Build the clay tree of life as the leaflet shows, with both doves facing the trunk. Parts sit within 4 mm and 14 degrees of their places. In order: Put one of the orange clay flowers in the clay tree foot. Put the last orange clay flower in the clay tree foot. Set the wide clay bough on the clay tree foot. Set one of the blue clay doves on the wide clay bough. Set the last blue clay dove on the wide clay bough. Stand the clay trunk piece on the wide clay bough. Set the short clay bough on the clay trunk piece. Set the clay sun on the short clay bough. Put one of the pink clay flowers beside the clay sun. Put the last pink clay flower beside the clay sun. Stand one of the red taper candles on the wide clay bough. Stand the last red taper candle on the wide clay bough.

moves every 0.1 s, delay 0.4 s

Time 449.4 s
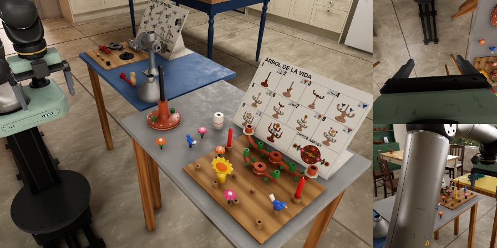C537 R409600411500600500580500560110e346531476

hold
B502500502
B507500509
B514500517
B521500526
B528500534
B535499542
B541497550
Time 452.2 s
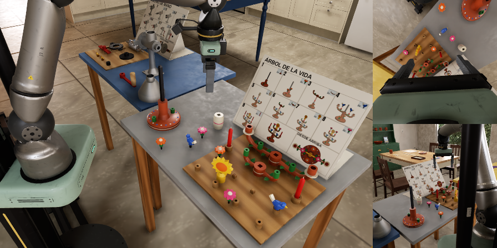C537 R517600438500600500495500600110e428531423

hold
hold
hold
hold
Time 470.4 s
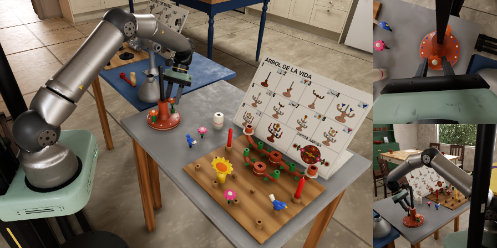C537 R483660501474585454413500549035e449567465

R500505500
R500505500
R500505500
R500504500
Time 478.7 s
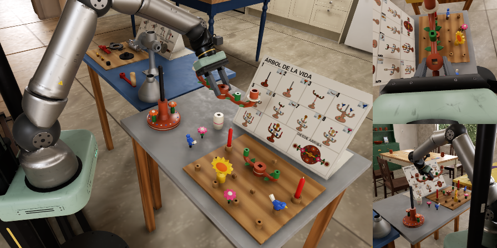C537 R529621458541576450422500438038e440539436

R459483528
R458484529
R457486528
R458489527500499500500
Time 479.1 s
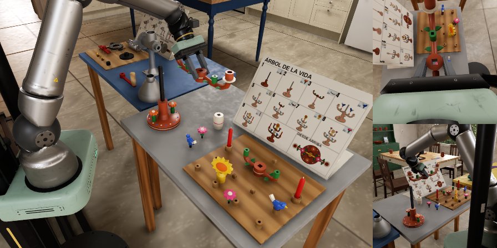C537 R508610472541577450423500437038e429534436

R461493526
R467500522
R476506516
R487512509
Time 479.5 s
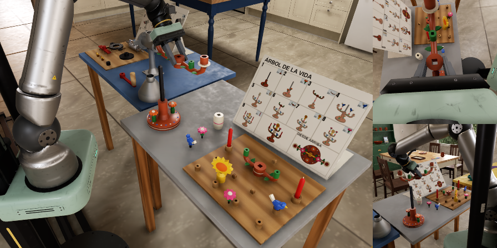C537 R489604484541576450423500437038e422533438

R495514504
R499509501
R500503500
hold
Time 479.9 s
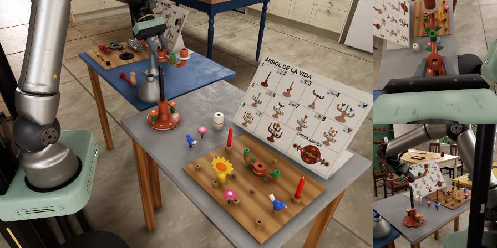C537 R477604492541576451423500436038e420533440

hold
hold
hold
hold
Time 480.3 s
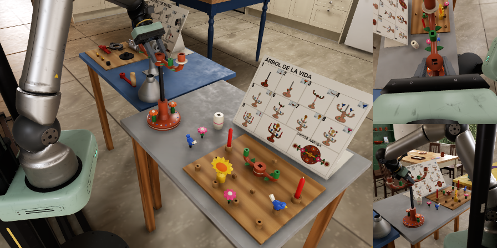C537 R476609493541577451423500436038e421534442

R500502499
R500504499
R500506500
R500506500
R500507500
R500509500
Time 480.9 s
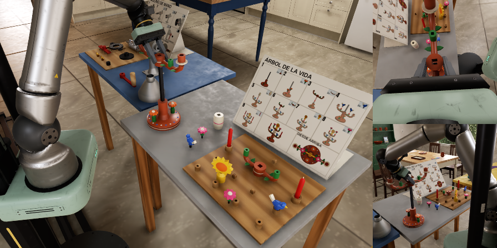C537 R476609493541577451423500436038e421534442

R500516500
R500522500
R500527501
R500530500
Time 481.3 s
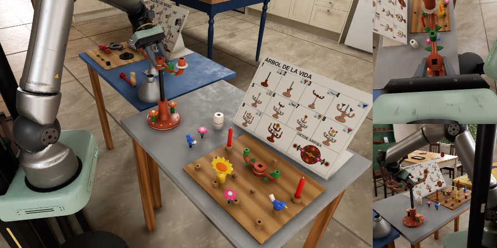C537 R476613493541577451423500436038e421535443

R499532500e503509513
R499532500
R499531500
R500530500
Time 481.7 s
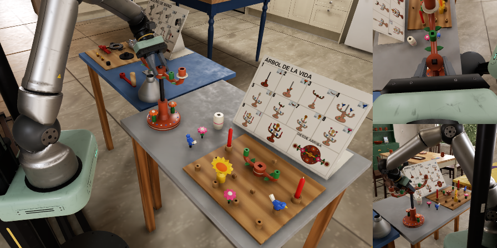C537 R476623493541576451423500436038e423537446

R500527500
R500523500
R500517500
R499512500
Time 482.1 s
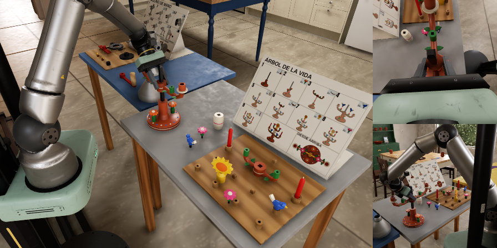C537 R476639493541577451423500436038e426542453

R499507500
R500503500
R500501500
hold
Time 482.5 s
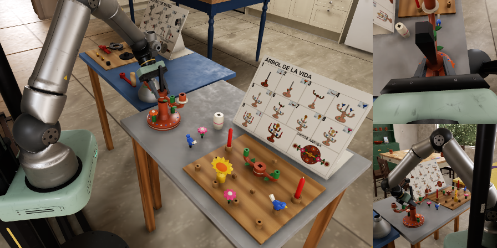C537 R476647493541577451423500436038e427545456

hold
R500500500500500501513
hold
hold
hold
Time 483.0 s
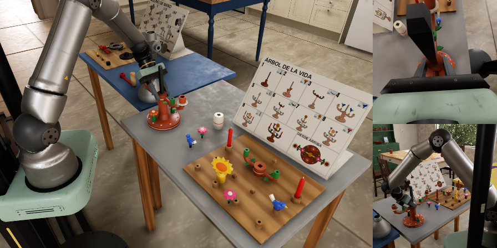C537 R476649493541577451423500436038e428546457

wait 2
R500494500
R500487500
R500475499
R502464498501500500500
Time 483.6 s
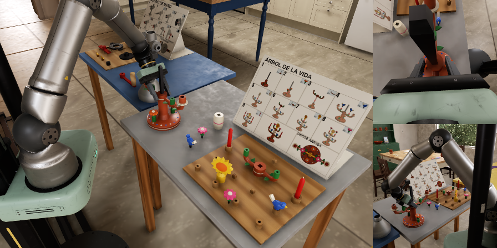C537 R476649493541577451423500436051e428546456

R506458491504501503500
R511459483507501506500
R516465474509501508500
R519472469511502509497
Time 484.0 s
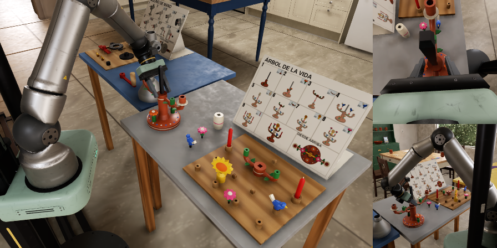C537 R476641492541577451423500436051e426541451

R523481464512502510500
R525490462512502510500
R525501461512502509500
R525510461513501509497
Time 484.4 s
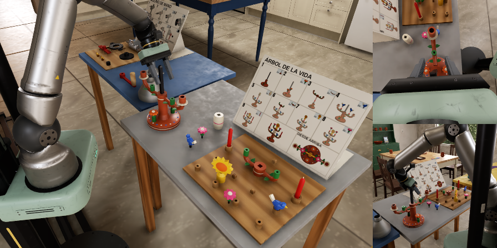C537 R481624484532586460422500437051e424532434

R522521465513501509500
R520530470512502509500
R516539476512502509500
R512544481512501509500
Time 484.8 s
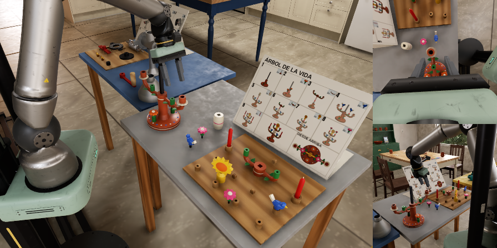C537 R491621469520595474421500439048e423529424

R508546487511501508500
R505546492509501506500
R502541496505501503500
R501533498e518511507
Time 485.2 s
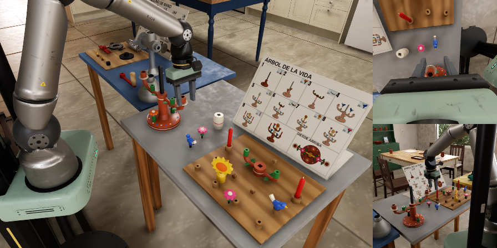C537 R500636455504600495419500441045e434531418

R500524499
R500516500
R500508500
hold
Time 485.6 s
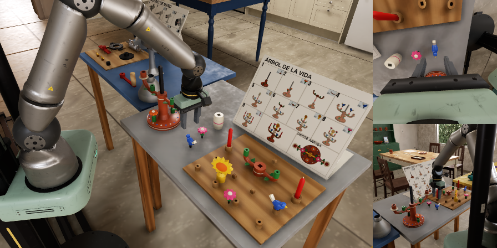C537 R502653451496600505418500442045e444536417

hold
hold
hold
R500504500
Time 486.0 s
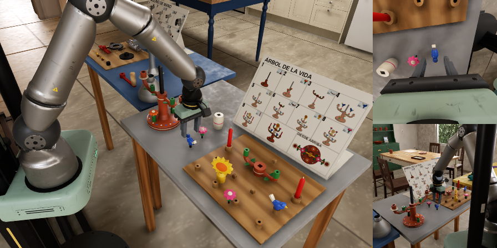C537 R502661451496600505418500442045e448538419

R500508500
R500514500
R500518500500500500488
R500519500
R500517500500500500491
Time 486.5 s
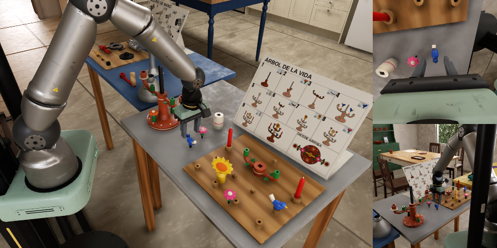C537 R502663451496600505418500442045e449539420

R500512500
R500507500
hold
hold
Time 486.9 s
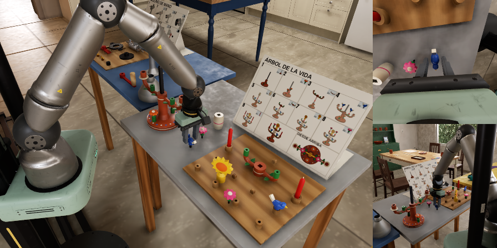C537 R502671451496600505418500442031e453543421

R500500500500500500485
hold
hold
hold
